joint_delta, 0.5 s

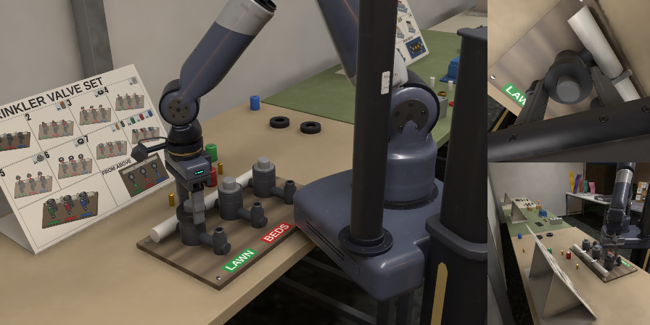R joints -66 38 102 0 40 152, 218 363 80, 0 0 -100, 100 8 0, 58. Torso joints 541. Base. Camera -694 640 646, 82 -36 -44, -42 -91 -5

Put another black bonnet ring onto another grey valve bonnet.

R500499500500502506515
